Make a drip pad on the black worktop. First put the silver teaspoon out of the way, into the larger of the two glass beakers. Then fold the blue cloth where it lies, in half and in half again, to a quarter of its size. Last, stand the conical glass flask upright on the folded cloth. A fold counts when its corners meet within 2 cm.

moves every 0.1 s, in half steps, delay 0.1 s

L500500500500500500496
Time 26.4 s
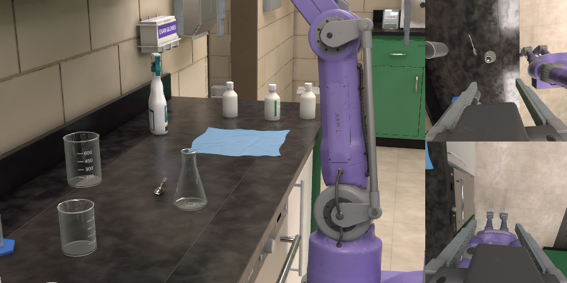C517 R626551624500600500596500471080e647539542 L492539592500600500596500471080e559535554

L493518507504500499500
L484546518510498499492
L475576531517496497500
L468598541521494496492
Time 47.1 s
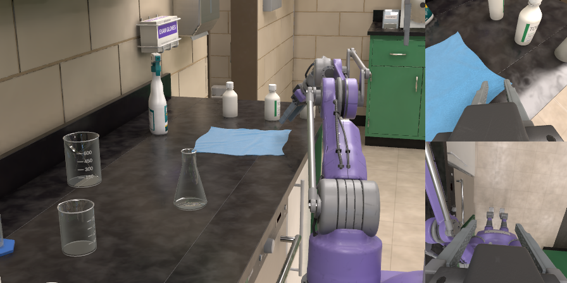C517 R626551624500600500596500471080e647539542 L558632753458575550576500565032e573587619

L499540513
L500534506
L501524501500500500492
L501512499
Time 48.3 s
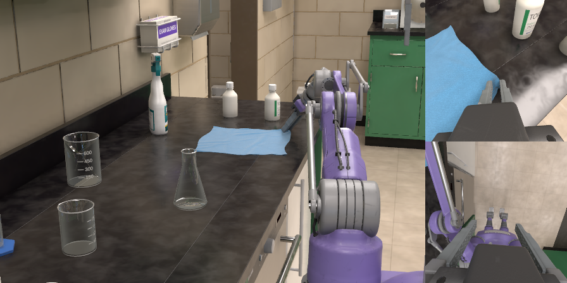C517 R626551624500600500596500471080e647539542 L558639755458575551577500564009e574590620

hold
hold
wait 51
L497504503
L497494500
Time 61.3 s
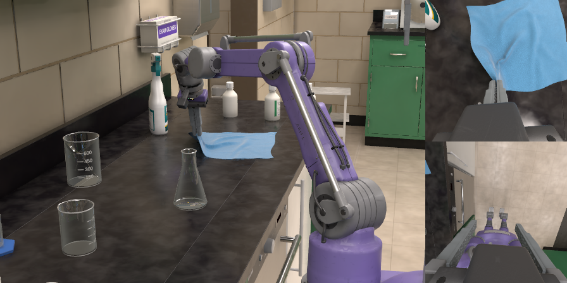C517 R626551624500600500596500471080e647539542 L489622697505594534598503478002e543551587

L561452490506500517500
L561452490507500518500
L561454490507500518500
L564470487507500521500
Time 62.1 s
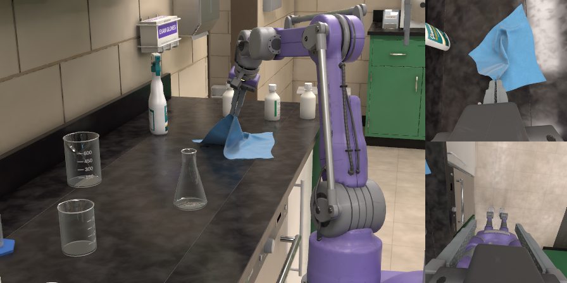C517 R626551624500600500596500471080e647539542 L515609691477587543592534480002e562539567

L557538483507498541500
L549546484507498544500
L544550487506498545500
L538556487504498538500
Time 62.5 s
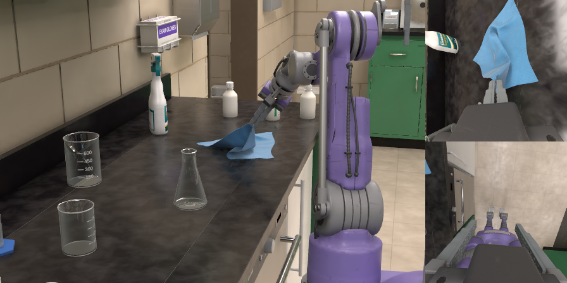C517 R626551624500600500596500471080e647539542 L527617688452573548577561483002e567537561

L533558490503498525500
L517538494501498513500
L504514499
hold
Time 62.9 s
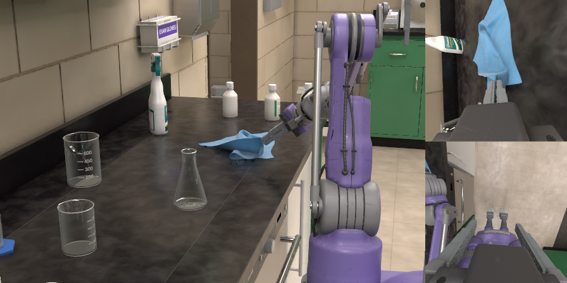C517 R626551624500600500596500471080e647539542 L534628686437560549563577486002e569539568

hold
L511512503500498500500
L520526506500496500500
L517534506500496500500
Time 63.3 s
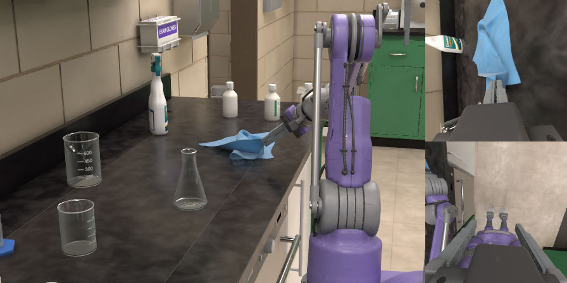C517 R626551624500600500596500471080e647539542 L536630686437560548563577487002e570540571

L511534503500496500510
L506520500500498500506
L503506500
hold
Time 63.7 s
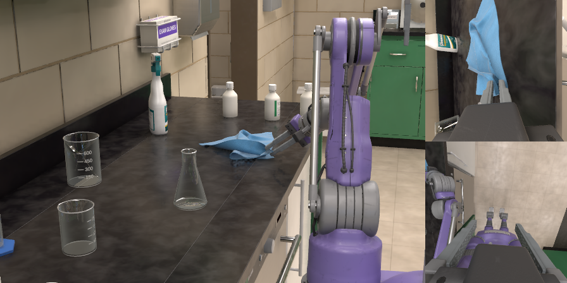C517 R626551624500600500596500471080e647539542 L538636687435560547563577488010e570541574

hold
hold
L500500500500500500506
hold
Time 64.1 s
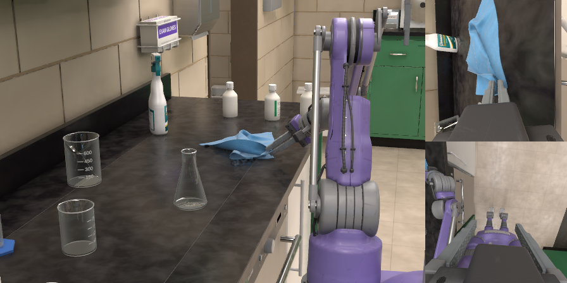C517 R626551624500600500596500471080e647539542 L538636687436560547563577488006e570541574

hold
hold
L503498500500500500503
L513494499
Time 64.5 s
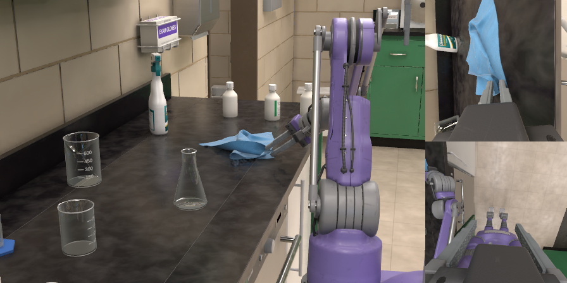C517 R626551624500600500596500471080e647539542 L538636687436560547563577488012e570541574

L525486494
L537472491
L542458491
L528444503503498494500
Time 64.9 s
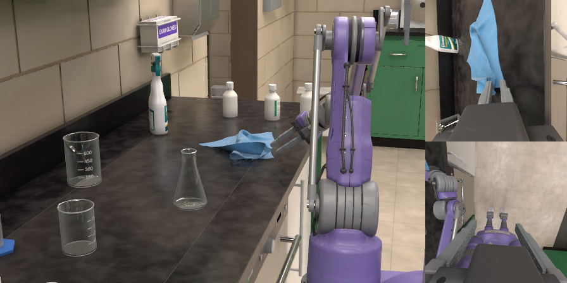C517 R626551624500600500596500471080e647539542 L545631685436560547563577488015e571540570

L501442516507494484503
L455468534511486472500
L414496553515480462505
L396510563517476458500
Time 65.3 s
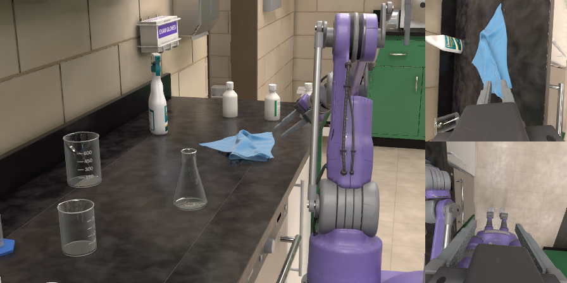C517 R626551624500600500596500471080e647539542 L540622690442567546575566498020e569539569

L393512563517474458503
L394510561514474458500
L394508561513474456500
L394510561511472458500
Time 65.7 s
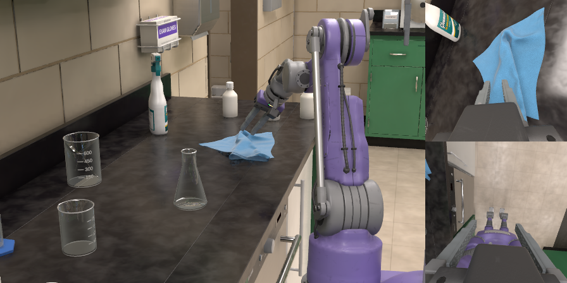C517 R626551624500600500596500471080e647539542 L517624704457579544590537521023e561545581

L394510561510470459505
L397510561507470459500
L404510557504472462500
L441506534503482477500
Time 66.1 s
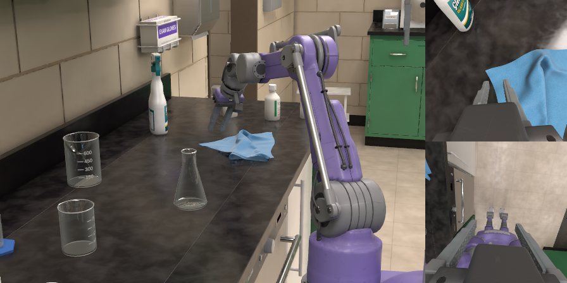C517 R626551624500600500596500471080e647539542 L494626717474587541590506543028e546559598

hold
L501498499
hold
L501504501
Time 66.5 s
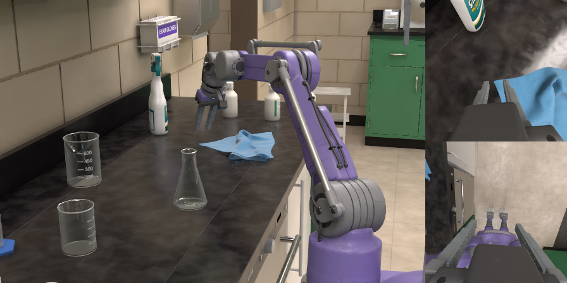C517 R626551624500600500596500471080e647539542 L489627720477588541588500548028e544561599

L504526504
L507548504
L507552504
L507546504
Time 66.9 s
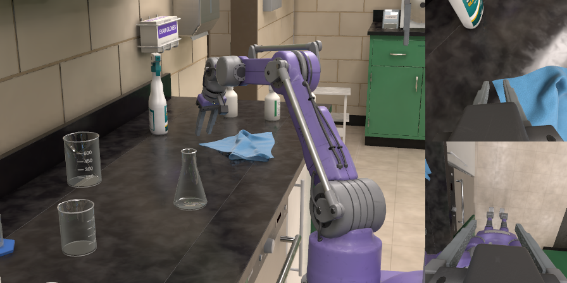C517 R626551624500600500596500471080e647539542 L489634721477588541588500548028e544563601

L503534503
L500524500500500500492
hold
hold
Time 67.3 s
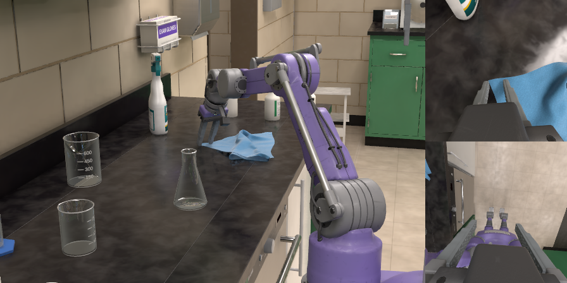C517 R626551624500600500596500471080e647539542 L490639721477588542588500548028e544563601

hold
L496510501499500499490
L496510501499500499490
L496510501497498500497
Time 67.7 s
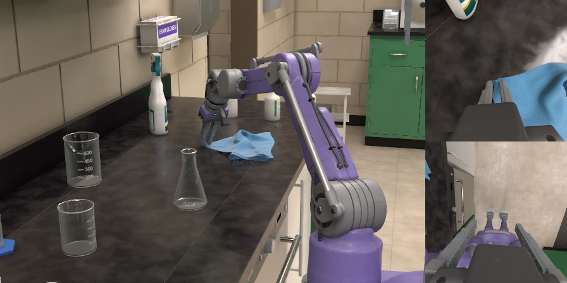C517 R626551624500600500596500471080e647539542 L491639721478588542588499548011e544563601

hold
L496510501499500501500
L496510501
hold
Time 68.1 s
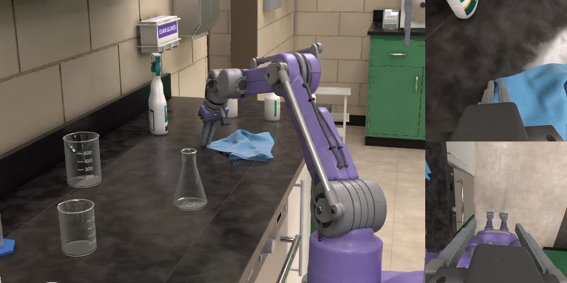C517 R626551624500600500596500471080e647539542 L491639721478588542588499548008e544563601

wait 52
L496502501
L497494503
L509478508499500501495
L524460515
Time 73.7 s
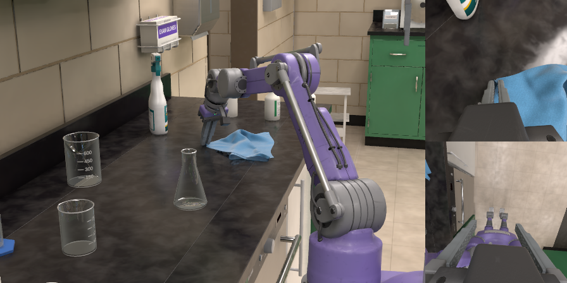C517 R626551624500600500596500471080e647539542 L490638721477588541588500548007e545563601

L538450521500500500500
L548448528500500500500
L551448531500506506500
L552450532500510514500
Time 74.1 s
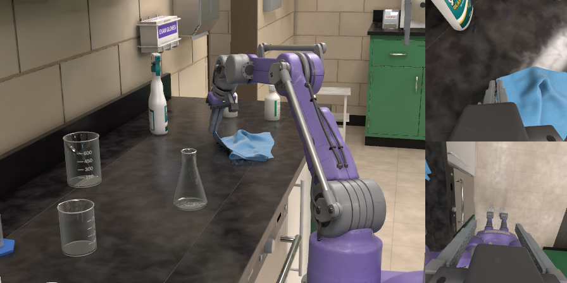C517 R626551624500600500596500471080e647539542 L499627727477588541588501548002e548564603

L554452534501514518500
L555454532500516523500
L555462530499520527500
L555476527499522533500
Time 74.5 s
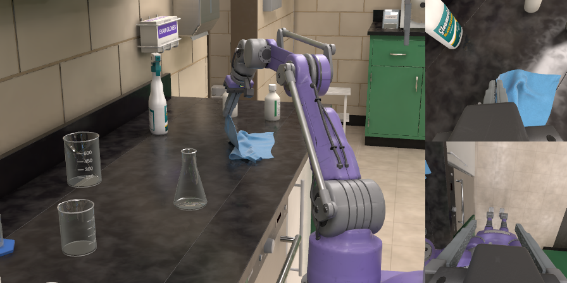C517 R626551624500600500596500471080e647539542 L511617734469584544592515537002e554565605

L552498518496524538500
L554516511494528542500
L551524511493528547500
L551526514489526548500
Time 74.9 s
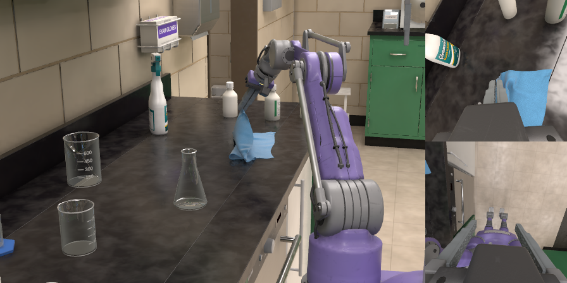C517 R626551624500600500596500471080e647539542 L522617737456576548590539521002e560563604

L550528518487524547500
L550532521487520544500
L547542527490516535500
L544546530492510525500
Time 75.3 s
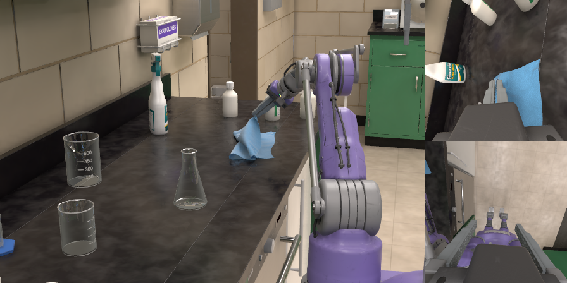C517 R626551624500600500596500471080e647539542 L534624742440560552570571499002e569568608

L526530520496504513500
L509510508
hold
hold
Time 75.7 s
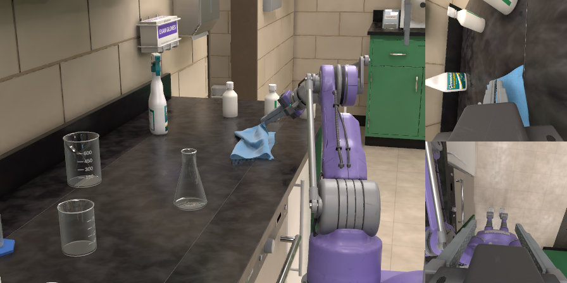C517 R626551624500600500596500471080e647539542 L539629746436556552564577495002e571572611

hold
L511508511500502500500
L524516521500504500500
L528524525499506501500
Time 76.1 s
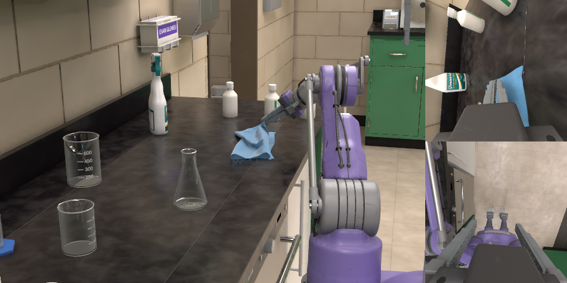C517 R626551624500600500596500471080e647539542 L540630747437557553564576495002e572575613

L526528523500506500510
L516524513500504500505
L506516503500500500509
hold
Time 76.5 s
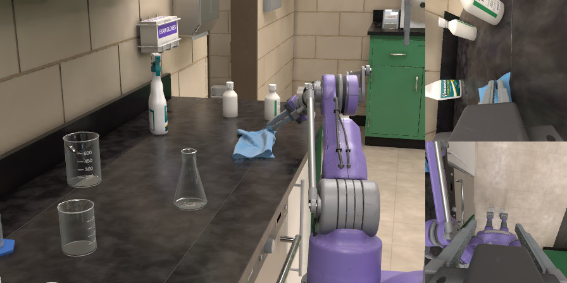C517 R626551624500600500596500471080e647539542 L545635751438557555564577492011e573579615

L503500500500500500510
L510494499
L520490497
L534478497
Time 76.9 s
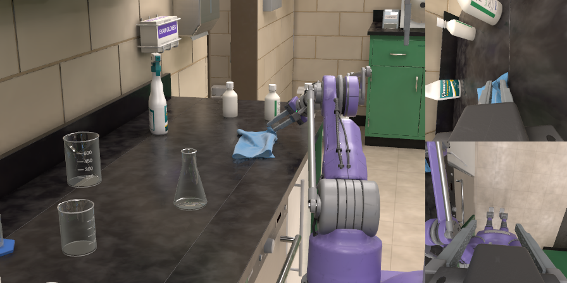C517 R626551624500600500596500471080e647539542 L546635751438557554564577493015e574579615

L545464494
L549442493
L547428493
L528450497
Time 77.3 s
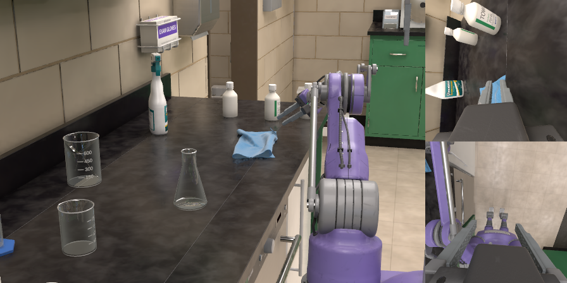C517 R626551624500600500596500471080e647539542 L556625749438557554564577493015e578577613

hold
hold
hold
hold
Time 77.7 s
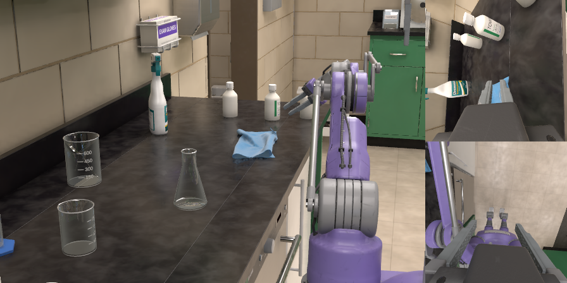C517 R626551624500600500596500471080e647539542 L558621749438557554564577493015e579577613

hold
L490504501507494487497
L482508504514488475495
L473512504520484463500
